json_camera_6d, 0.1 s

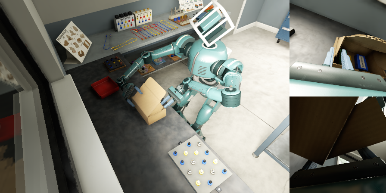R -55 18 1146, 61 61 -51, 51 -79 -34, 99. L 124 52 1064, -75 66 0, -56 -64 53, 22. Base. Camera 1831, -6 -69 -72
{"right": {"position": [-0.055, 0.018, 1.146], "rotation": [0.608, 0.053, 0.792, 0.507, -0.794, -0.335], "gripper": 0.099}, "left": {"position": [0.124, 0.052, 1.064], "rotation": [-0.348, -0.396, -0.850, -0.561, -0.638, 0.527], "gripper": 0.022}, "base": [0.000, 0.000, 0.000]}

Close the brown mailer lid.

{"right": {"position": [-0.053, 0.023, 1.151], "rotation": [0.553, 0.132, 0.823, 0.575, -0.776, -0.261], "gripper": 0.089}, "left": {"position": [0.151, 0.061, 1.038], "rotation": [-0.542, -0.287, -0.790, -0.444, -0.700, 0.559], "gripper": 0.022}, "base": [0.000, 0.000, 0.000]}
